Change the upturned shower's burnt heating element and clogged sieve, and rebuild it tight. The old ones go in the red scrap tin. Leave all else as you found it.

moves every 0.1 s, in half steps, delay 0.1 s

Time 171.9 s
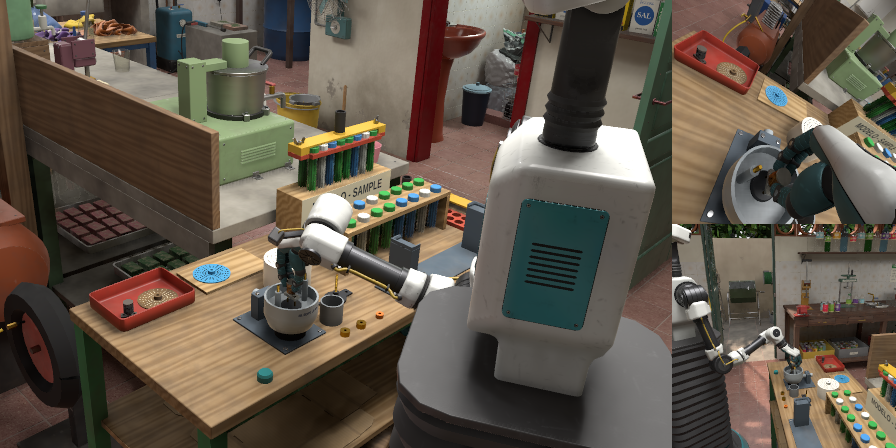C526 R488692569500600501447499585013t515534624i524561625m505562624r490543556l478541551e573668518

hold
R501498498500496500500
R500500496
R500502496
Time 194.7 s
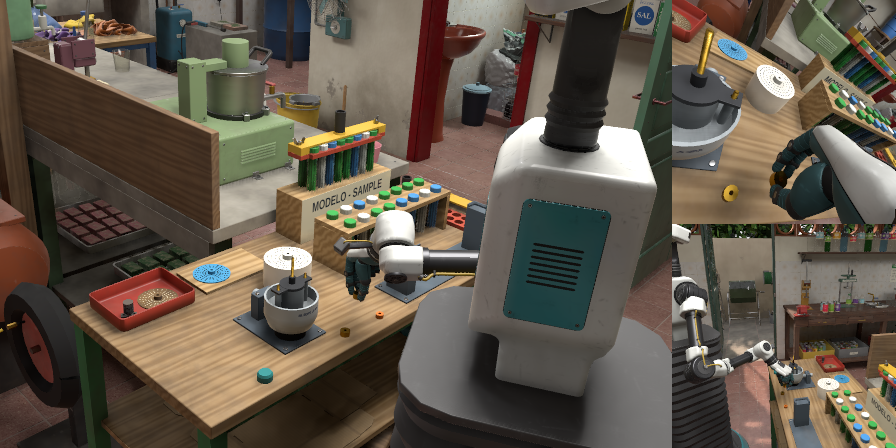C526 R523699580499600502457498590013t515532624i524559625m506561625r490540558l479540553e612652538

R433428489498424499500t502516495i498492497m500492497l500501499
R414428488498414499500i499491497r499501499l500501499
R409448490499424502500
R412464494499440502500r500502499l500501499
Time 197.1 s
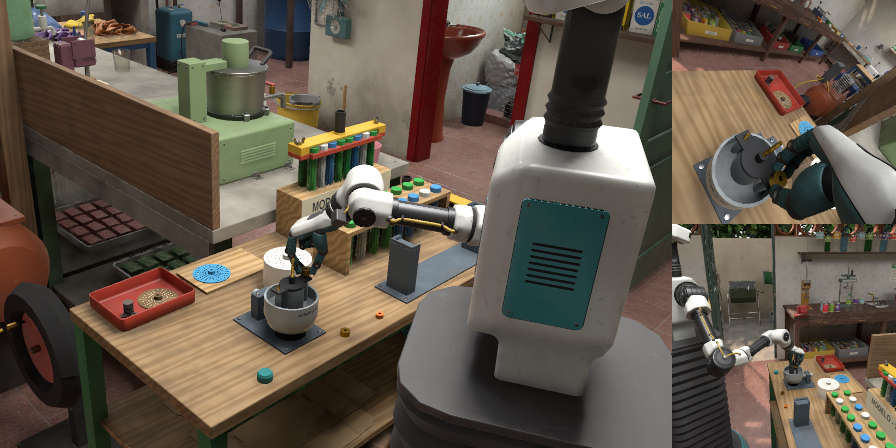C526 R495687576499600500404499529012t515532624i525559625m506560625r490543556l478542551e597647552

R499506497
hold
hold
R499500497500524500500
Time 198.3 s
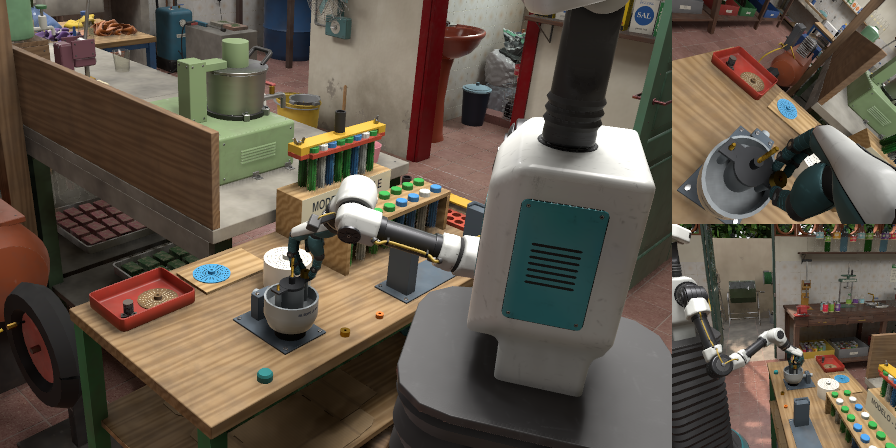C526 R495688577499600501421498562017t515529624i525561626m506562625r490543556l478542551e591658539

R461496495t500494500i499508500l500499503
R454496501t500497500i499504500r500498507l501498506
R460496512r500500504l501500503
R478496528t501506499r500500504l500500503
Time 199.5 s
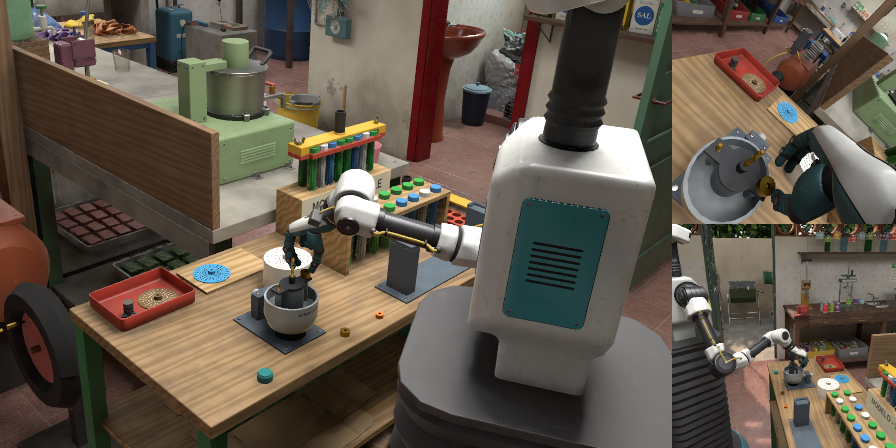C526 R494688580499600501418499558027t508526624i524569625m506569625r490540566l478539559e590656543

R470498474t506497501
R462498493t508499500
R463498511t508504500
R475498529t506507499
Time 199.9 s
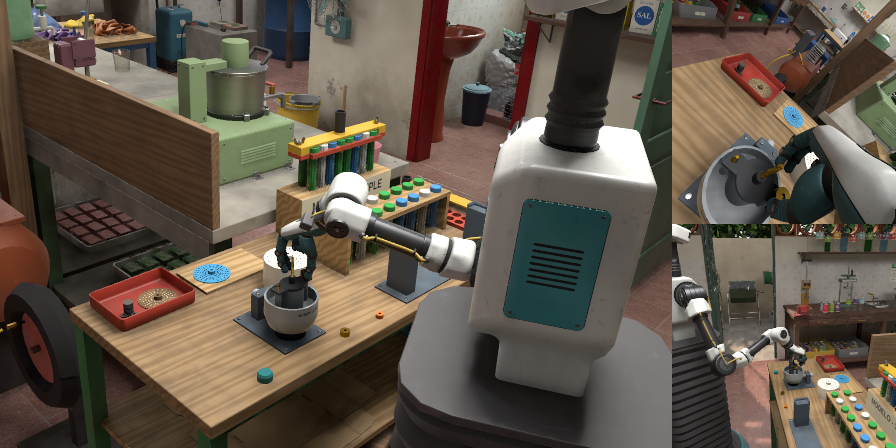C526 R488688577499600500418499558037t516517625i524569625m506569625r490540566l479539560e582660538

R494498536t502509499
R513496536t499509499
R530498526t495507499
R538498507t492502500
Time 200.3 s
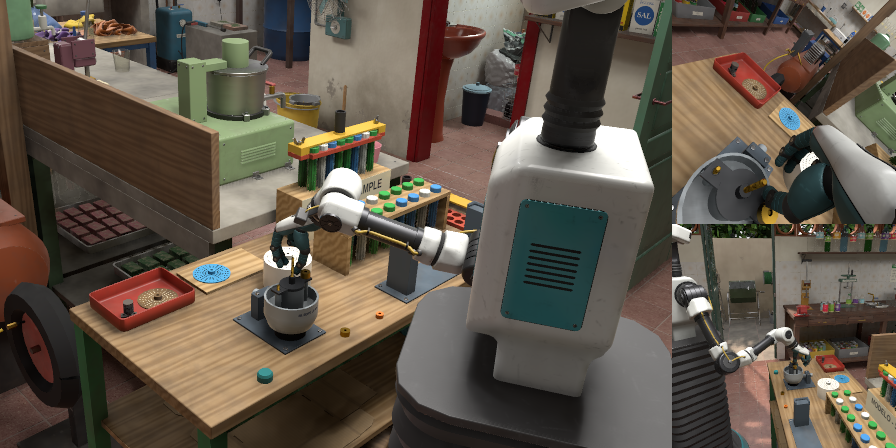C526 R488688582499600500418499558025t522528624i524569625m506569625r490540566l479539560e582658541

R538498486t492497500
R524498469t494493501
R505498461t497489502
R485498463t501489502
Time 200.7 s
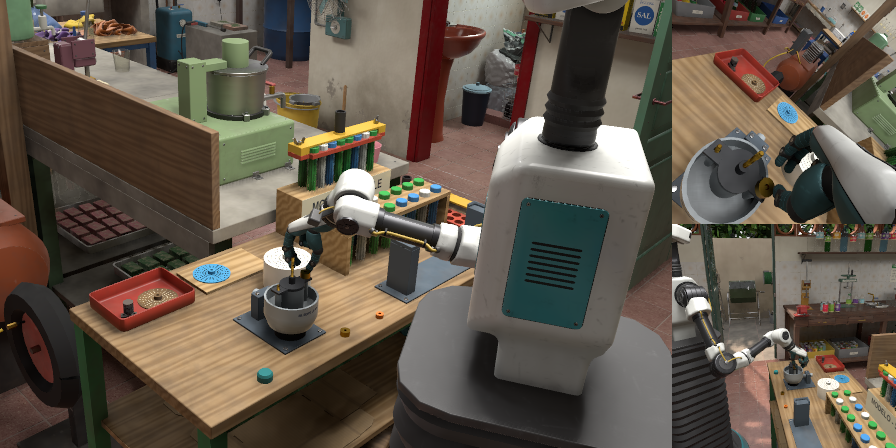C526 R494688581499600501418499558022t510532622i524569625m506569625r490540566l479539560e590655544

R469498470t505490502
R461498490t508495501
R463498511t508501501
R479498530t505504500
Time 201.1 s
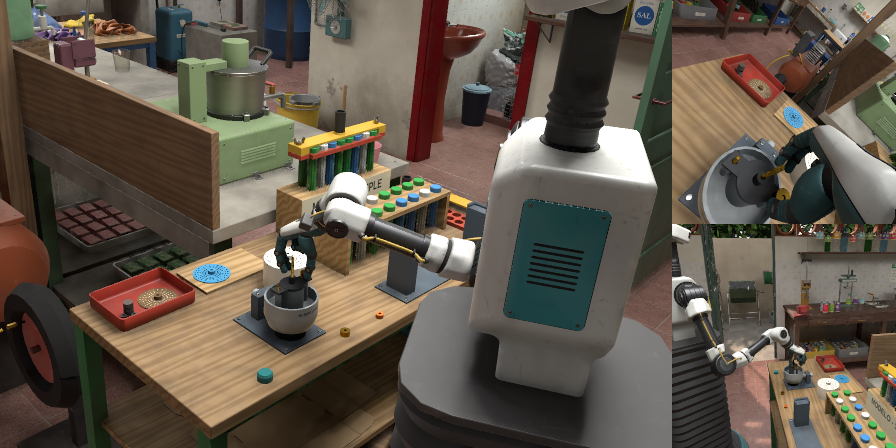C526 R488688577499600500418499558038t516515625i524569625m506569625r490540566l479539560e582660538

R495498537t502507500
R516498535t499509499
R530498526t493509499
R539498510t488507499
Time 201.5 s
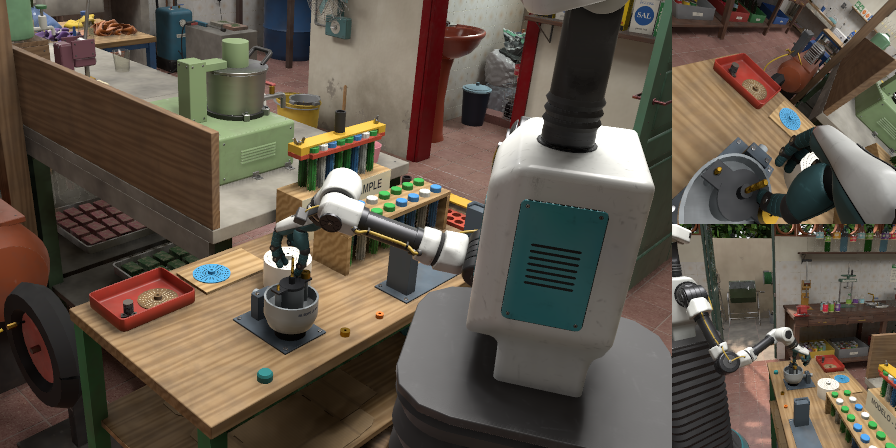C526 R487688582499600500418499558030t529523624i524569625m506569625r490540566l479539560e582658541

R541498491t485499501
R527498470t488493501
R511498459t492488502
R486498460t497488502
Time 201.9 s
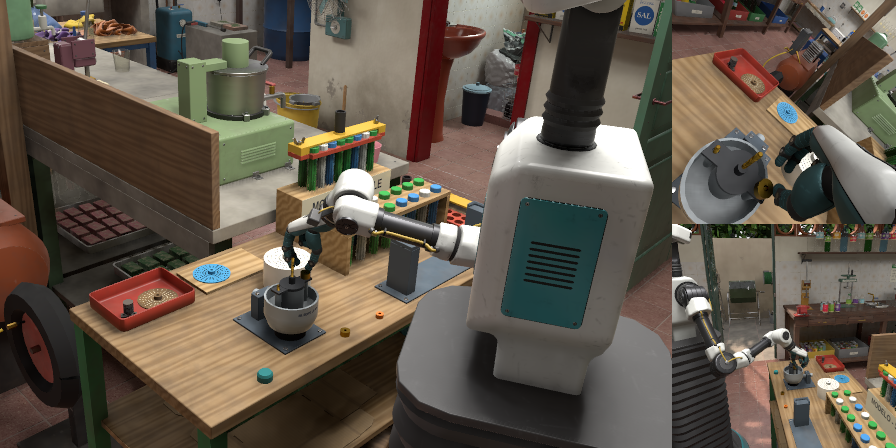C526 R494688580499600501418499558023t508531623i524569625m506569625r490540566l479539560e590656543

R469498470t502489502
R461498490t506493502
R463500511t510499501
R478500528t510506500
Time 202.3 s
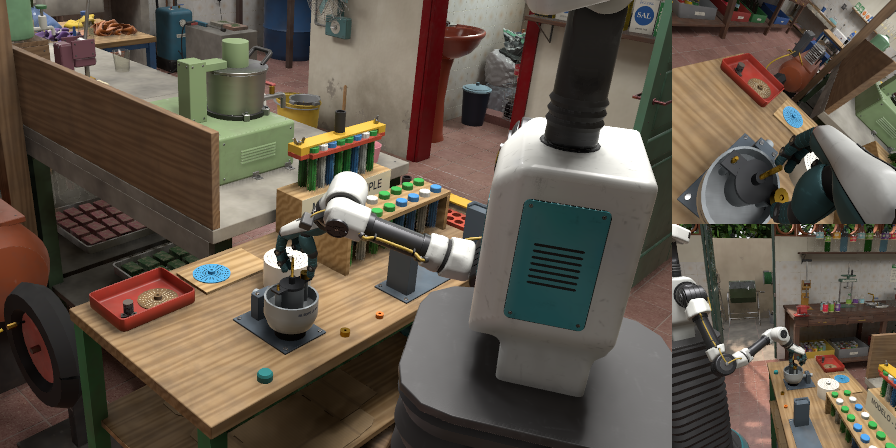C526 R488687577500600501418499558044t507509625i524569625m506569625r490540566l479539560e582660538

R492502536t510514500
R508500534t509522499
R520502526t505528499
R530502510t500533497
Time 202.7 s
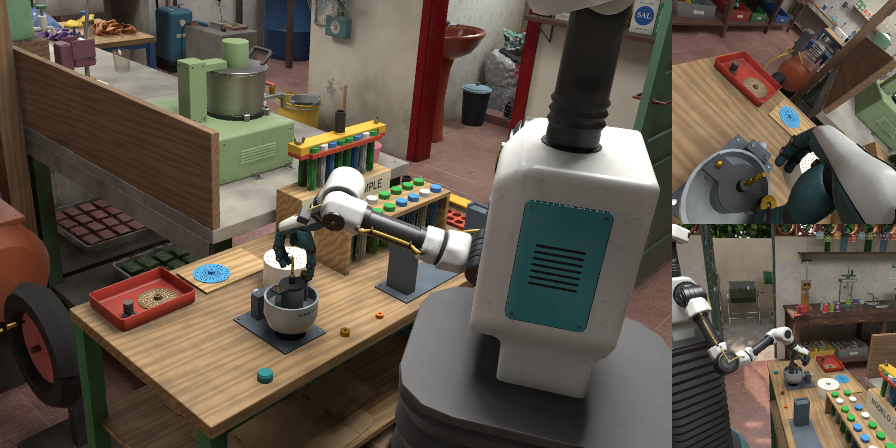C526 R490687582500600500418500558049t523504625i524569625m506569625r490540566l479539560e584656543

R535504495t496534496
R525504476t494532495
R512502466t492527495
R500500474t491521495
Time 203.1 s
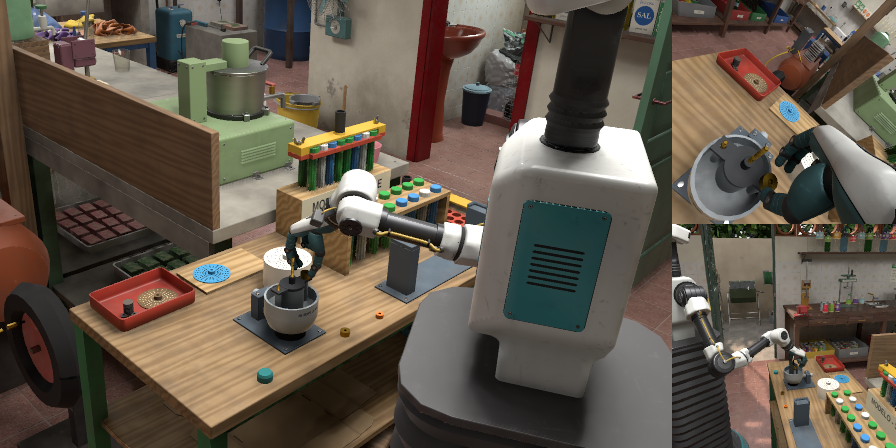C526 R495688578499600500418500558025t520529623i524569625m506569625r490540566l479539560e592655543

R495498487t493515496
Rt495510497
Rt497508497
Rt498506498
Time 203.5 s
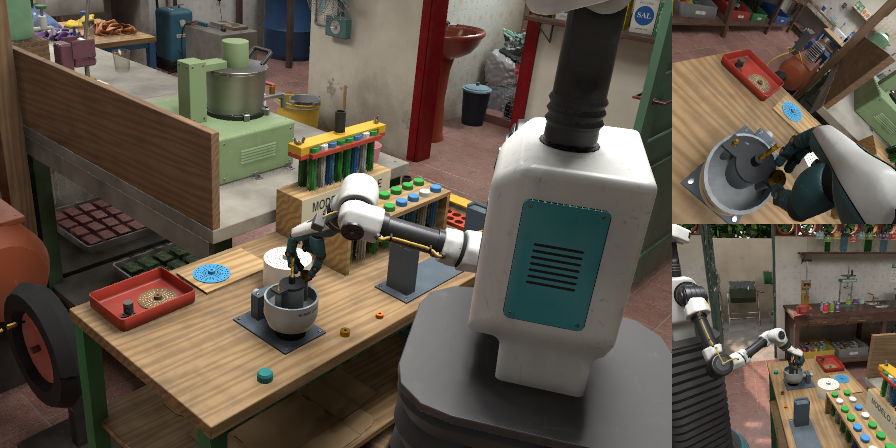C526 R495688576499600500418499558021t513533623i524569625m506569625r490540566l479539560e592656542

Rt499504498
R497494501502498501500t500503499
R499490497502496501500t500501499
R501484498502498501500t501500500
R501480498500502500500t501498501
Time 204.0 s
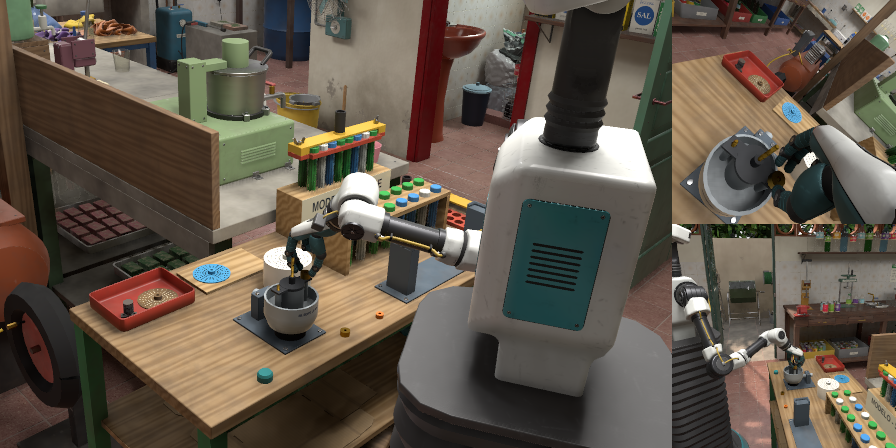C526 R495687576499600501417499556021t513533622i524569625m506569625r490540566l479539560e593655543

R499482497500502500500t501495502
R499490497500498500500t501494502
R499502497500498500500
R501512498500502500500
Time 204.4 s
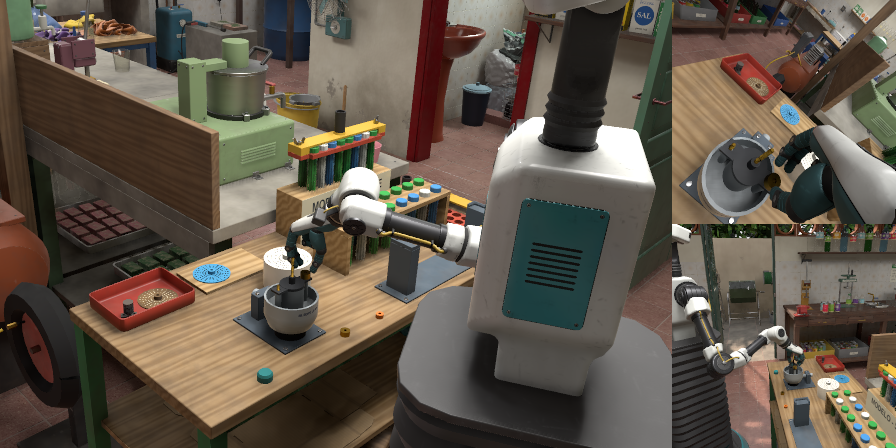C526 R495685576499600501418498557025t514528624i524569625m506569625r490540566l479539560e593655544

R499514497
R499508497t501499500
R499504497
R499504497500496500500
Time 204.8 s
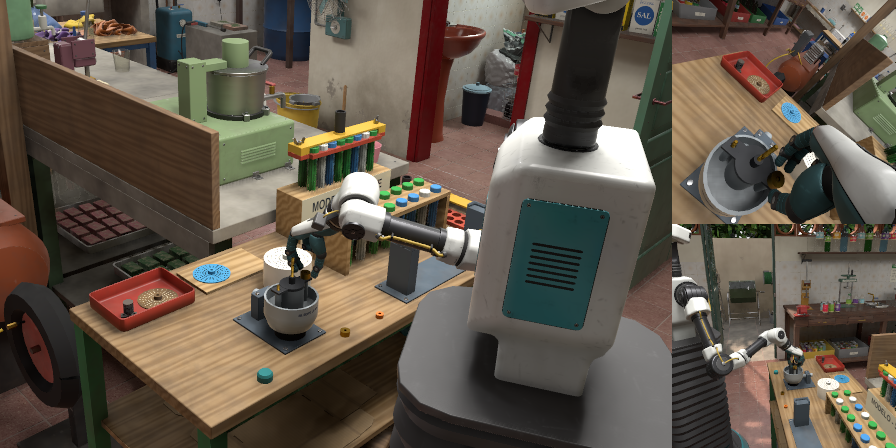C526 R495687576499600501418499557028t515526625i524569625m506569625r490540566l479539560e592656542

R501504498
hold
hold
R499498497
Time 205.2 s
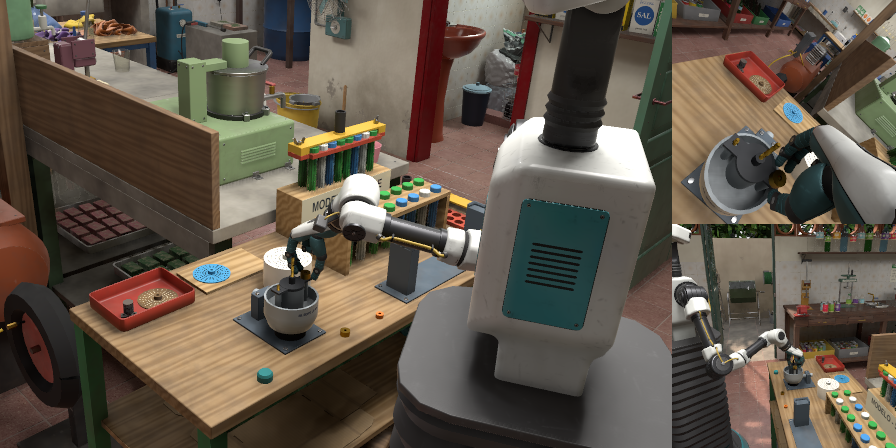C526 R495688576499600501417499556028t515525625i524569625m506569625r490540566l479539560e593656542

hold
Ri500499500m500499500
R498498499500498500500
R498496499500494500500
R498496499500490500500
R499496497500480500500
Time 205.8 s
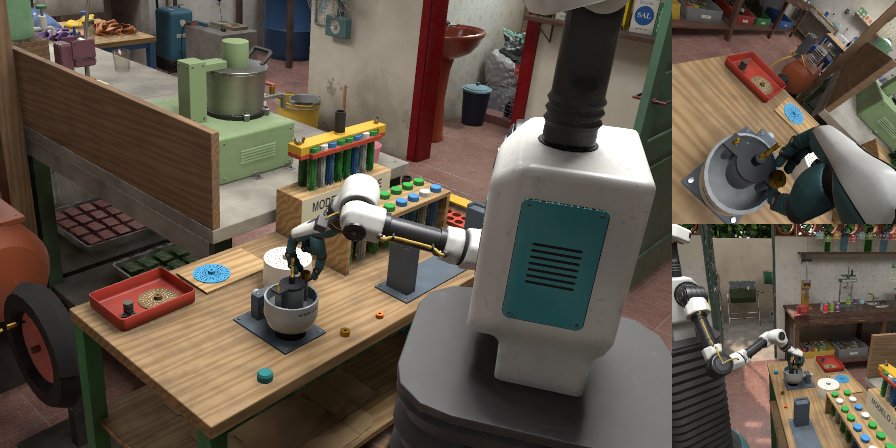C526 R495688577499600501416499554027t515525624i524568625m506568625r490540566l479539560e593655543

R501498498500462500500
R501498498502452501500t500505500i500495500m500495500
hold
Rt500505500i500494500m500495500
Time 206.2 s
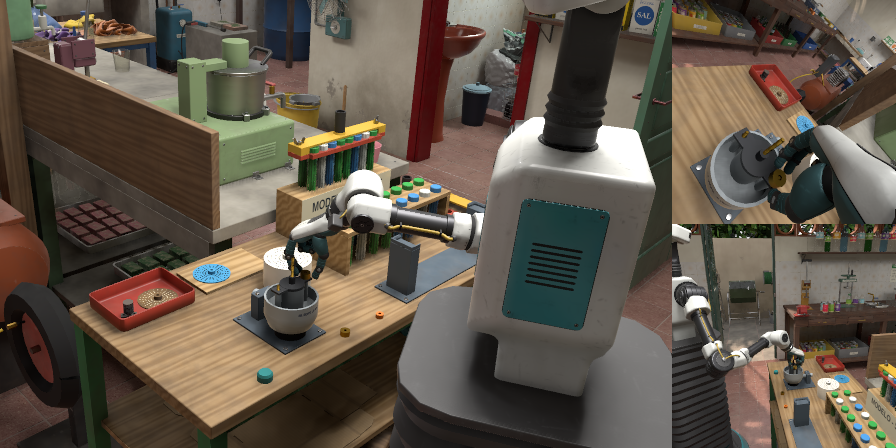C526 R495688577498600501405498532022t515528625i524565626m506565625r490540566l479539560e597649549

R497496497500502500500t500505500i500494500m500495500
R499496497500506500500t500505500i500499500m500495500
Rt500502499i499498499m500499499
R499498497500510500500t501511497i499495498m500497498r500500499l500501498
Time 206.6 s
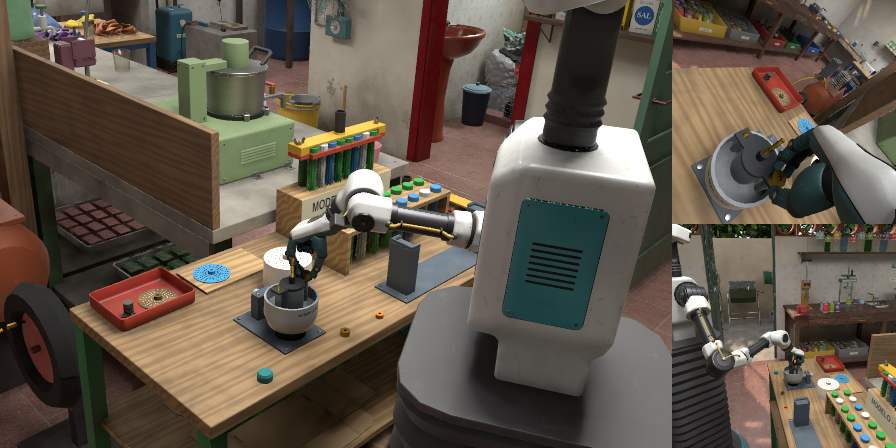C526 R495688577498600501406498533016t515531625i524562626m506561626r490540566l479539560e597648550

R499498497500520500500t501516494i499491497m500494496r500500497l500500497
R498496495500534500500
R498496495500538500500t502515495i498491497m500493497r500500497l501500497
R496496494500540500500t503515495r500500497
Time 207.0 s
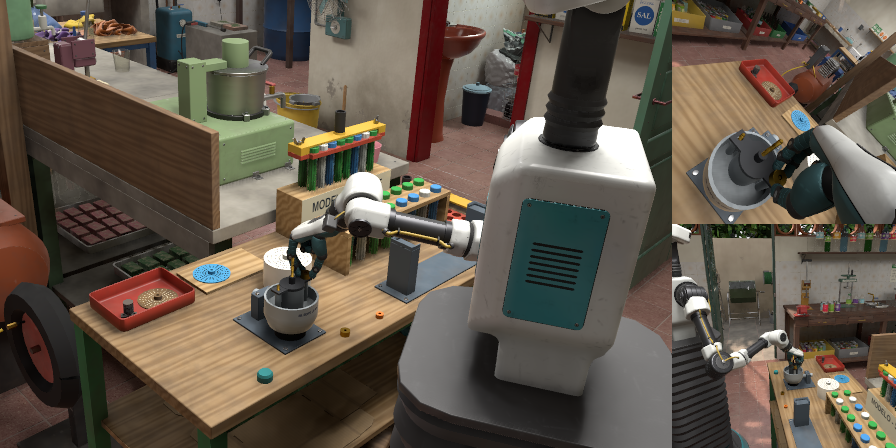C526 R495688576498600501412498547013t514533624i525561625m506561624r491540563l479539557e596652546

R495496496500540500500t505517494i498490497m500491497l501501498
R495496496500540500500t505519493i498489496r500500497l500500498
R495496496500538500500t505520493m499490496l500500498
R495496496500538500500t506520493r499500497l500500498
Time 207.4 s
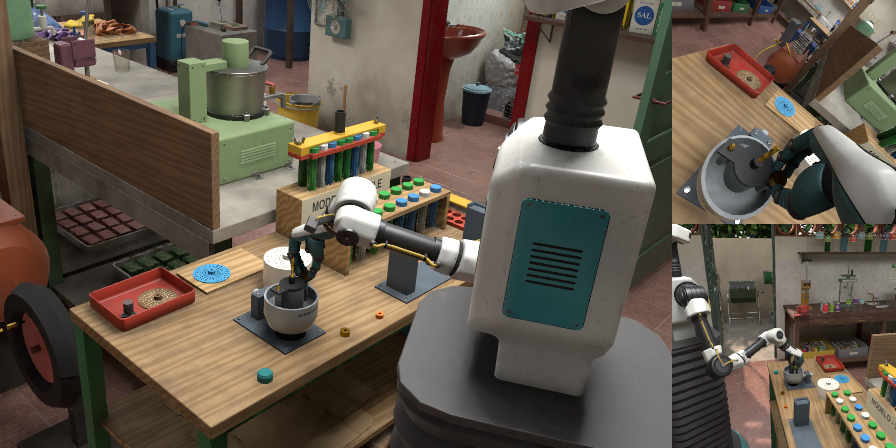C526 R495688576498600501429498571012t512533624i524559625m506561625r491540559l479539554e588661535

R497496497501540498500r499501498l500501498
R497496497501540498500t508520493i498491497
R497496497500540500500
R497496497500540500500t510520493r500501499l500501499
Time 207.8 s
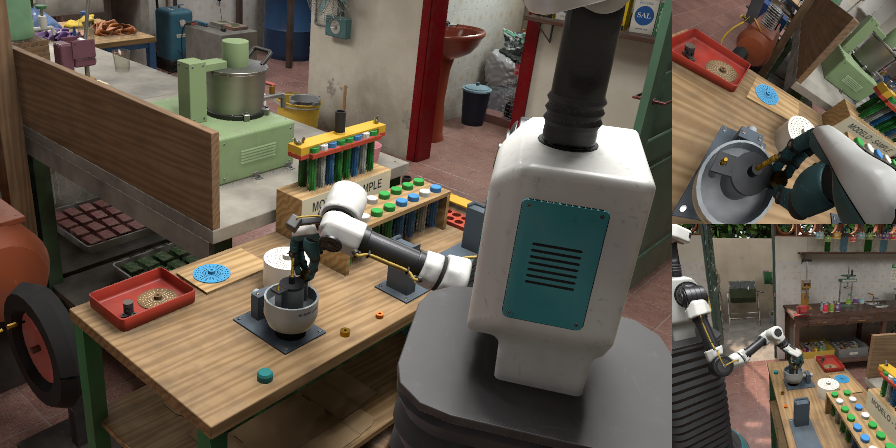C526 R495689576499600501450499587011t511533624i524559625m505561625r490541557l479540552e580665527

R496496498500540500500
R496496498500540500500
R496496498502540501500t512521493r500502499
R498496499503536499500
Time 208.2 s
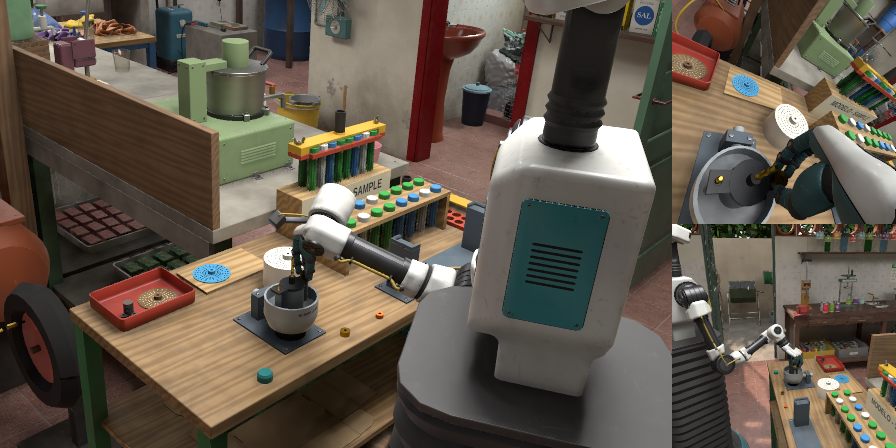C526 R495688576499600501471499596011t511533624i524558625m505561625r490541557l478541551e574667523

R498496499501522498500
R498496499500510500500
Rt513521492i497491497m500488495
hold
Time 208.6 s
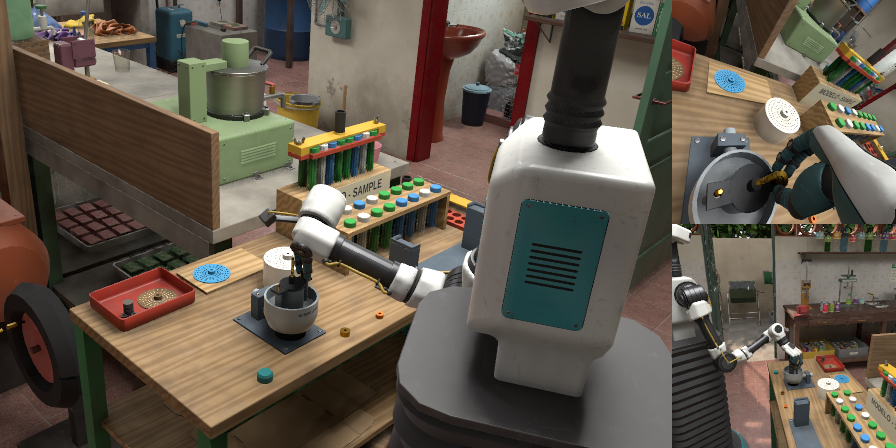C526 R495688576499600502484498599012t511533624i524558625m506561625r490543556l478541551e569667520

Rt513519493i497492497m500490495
R501496498500500500500t506509498i499496499m500495498
R503496499500498500500t500499500i501500500m499500500
R503496499500494500500t500498500i501502500m500502500
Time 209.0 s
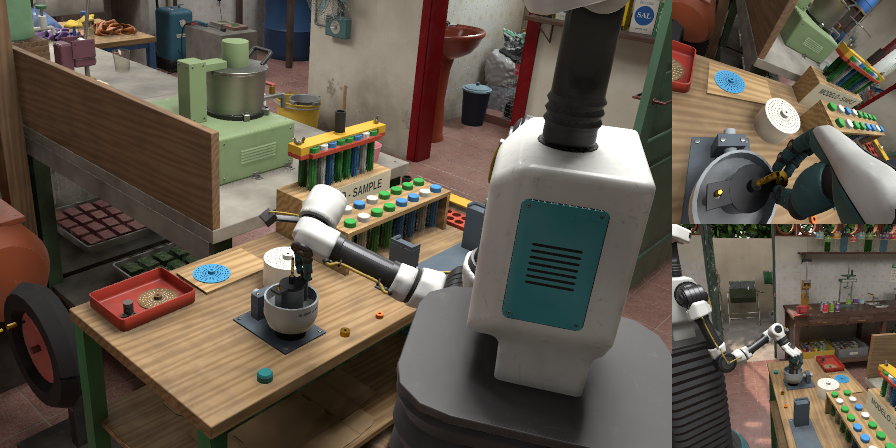C526 R495688576499600502484498599013t511533624i524559625m506562625r490543556l478541551e569667520

R503496499501488498500t500496500i500504500m500504500
R503498499500462500500t502494500i500508500m500507500r500499502l500499502
R503498499500430500500t504495500i499508500m500504500r500498506l500498505
R503498499500406500500i499505500r500499505l500499504
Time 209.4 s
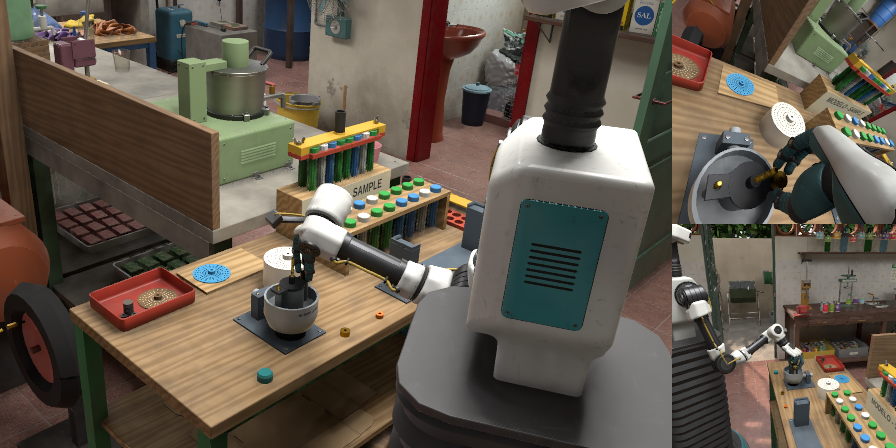C526 R495688576499600502467498595024t511527624i525565625m506567625r490542557l478541552e572667522

R503496499500396500500t502500500i499501500r500499503
R501496498499394502500t501500500r500500502l501500502
R501496498497396501500t501502500i500498500m501498500r500499505l501499504
R500494496497424501500t501504500i500495500m501495500
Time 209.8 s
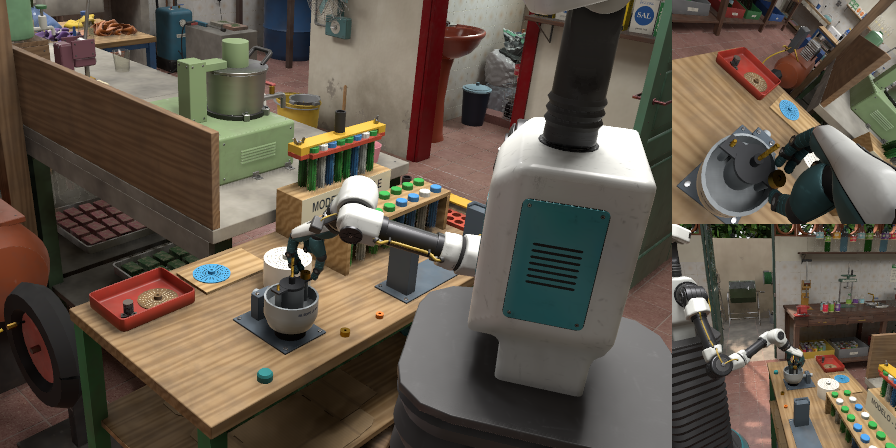C526 R495689577499600501411498545027t514526624i524567625m506567625r490541563l479539557e595653546

hold
R497496497499494502500t500503500i500495500m500495500
R497498497500504500500t500503500i500499500m500495500
R499498497500506500500i500501500m500495500
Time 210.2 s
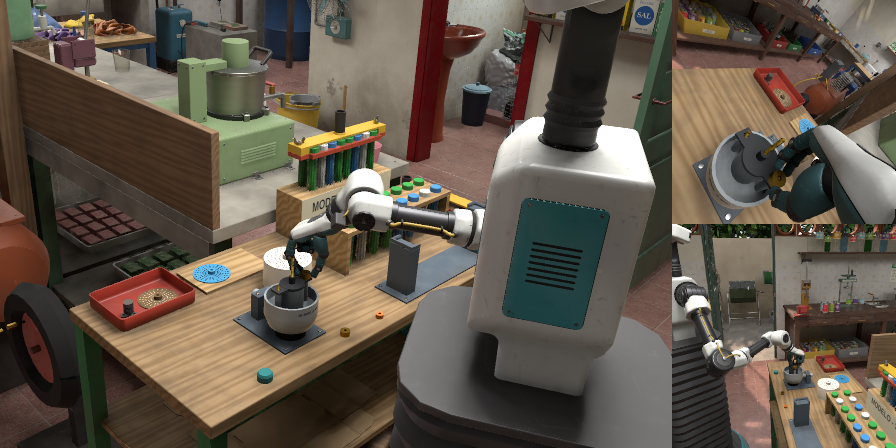C526 R495688577498600501405498532017t515530624i524563626m507562625r490540566l479539559e597648551

R501498498500508500500t500503501m500499500
R501498498500516500500t501504499i499496499m499497498r500500499
R500500496500530500500t502512496i499491498m499493496r500500497l500501498
R498498495500540500500t502517494i498489497m499490496l501500497
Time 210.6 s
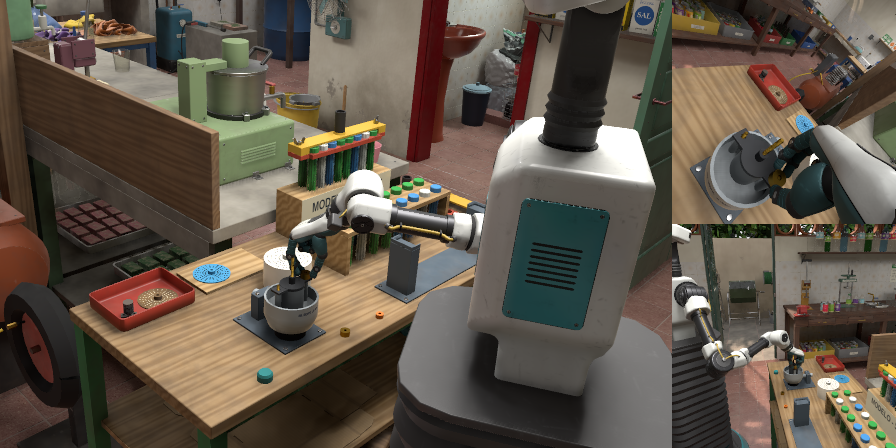C526 R495688577498600500409498542014t515532624i524562625m506560625r490540565l479539559e596651547

R496498494500542500500t502513496i499492498m500493497r500500497l501500497
R496496494501542498500t503514496m500492497r500500497l501500498
R496496494501544498500t505517494i499492497m500491496r500500497l500500498
R497498497500544500500t507518493i498492497m499490495r500500497l500500498
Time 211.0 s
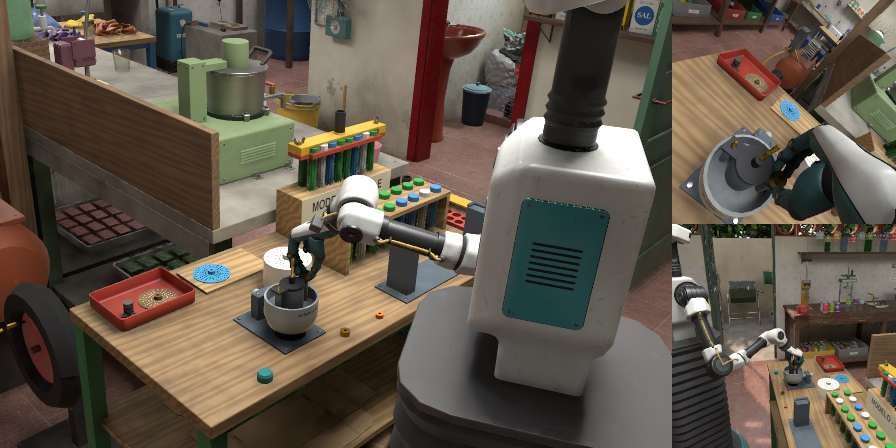C526 R495688576499600501422499563013t511532624i524560625m506561625r490540562l479539556e592657540

R497498497502544501500m499489495r500500497l500500498
R497496497502544501500t510518494l500501498
R497496497501544498500t511518494r500501498l500501498
R497496497500532500500
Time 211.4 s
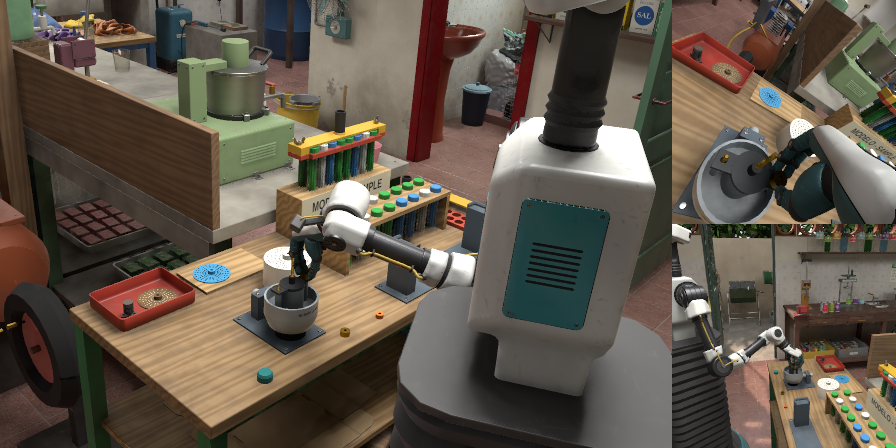C526 R495688576499600501444498583012t509533623i524559625m506561625r491540558l479540553e584664531

R497496497500518500500
R497496497t512518494r499501499l500501499
hold
hold
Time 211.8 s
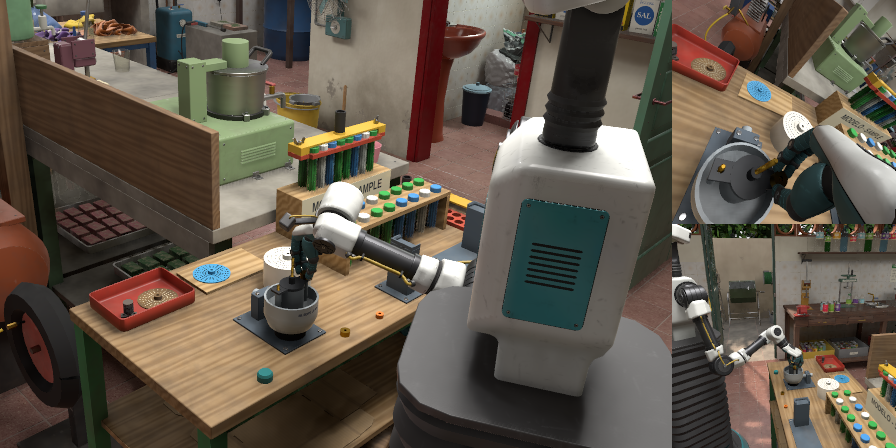C526 R495688576499600501454498589012t513533623i524559624m506561625r490541557l478541552e579666527

R500496500500498500500t505512497i499496499m500492497
R502496501500494500500t501503499i500499499m500498499
R502496501500490500500t499499500i500502500m500502500
R503498499500482500500t499497500i500504500m500504500
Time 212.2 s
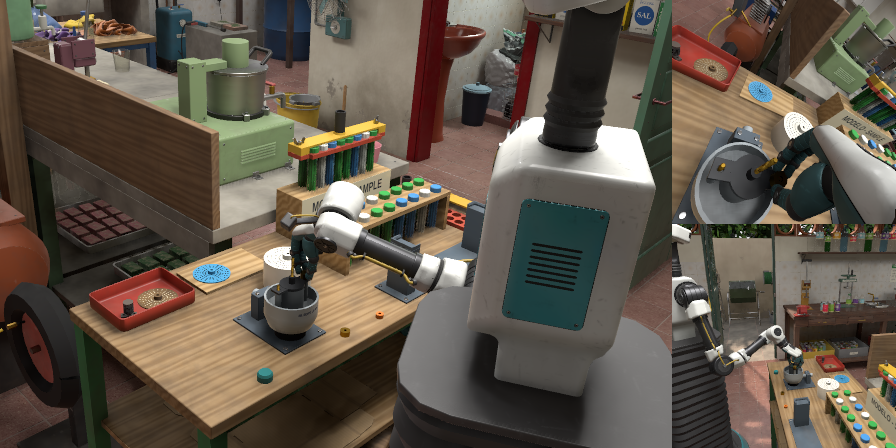C526 R495688576499600501451498587014t514532623i524560625m506561625r490542557l478541551e579665527

R502498501500452500500t500496500i500504500m500505500
R502498501500420500500i500503500
R502496501500398500500i500503500m500503500r500500502l500499502
R501496498500400500500t502504501i500498501m501495500r500499509l501498508
